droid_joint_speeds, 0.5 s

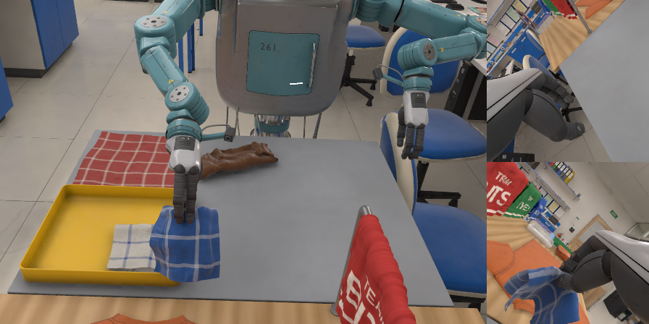R joints 90 20 -88 48 24 -29 66, 817 -198 183, 55 0 -84, 84 3 55, 0, tips 14 35 125, 21 49 125, 5 48 126. L joints 67 71 -65 131 45 -72 63, 471 283 123, 2 0 -100, -100 -1 -2, 40, tips 15 -19 124, 21 -74 125, 4 -74 125. Torso joints 270. Base. Camera 1390 -118 685, -83 2 -56, -1 100 5

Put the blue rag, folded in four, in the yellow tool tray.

[-0.01, -0.05, 0.02, -0.13, -0.03, 0.07, 0.02, 1.00, 0.000, 0.000, 0.000, 0.000, 0.000, 0.000, 0.000, 0.000, 0.000, 0.00, 0.00, 0.00, 0.00, 0.00, 0.00, 0.00, 0.59, 0.000, 0.000, 0.000, 0.000, 0.000, 0.000, 0.000, 0.000, 0.000, 0.000, 0.000, 0.000, 0.000]
